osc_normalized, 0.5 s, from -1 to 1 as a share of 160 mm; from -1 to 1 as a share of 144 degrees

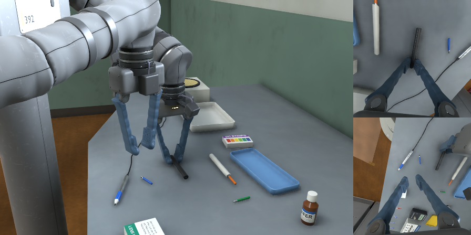R 409 -195 123, 0 0 -100, 58 81 0, 22. L 441 -37 15, 1 0 -100, -85 -53 -1, 10. Camera 607 -787 427, -19 91 -37, 98 20 0

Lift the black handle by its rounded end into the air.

[0.003, 0.020, -0.019, 0.000, 0.000, 0.000, 0.65, 0.001, -0.003, 0.161, 0.016, -0.111, -0.220, 0.87]
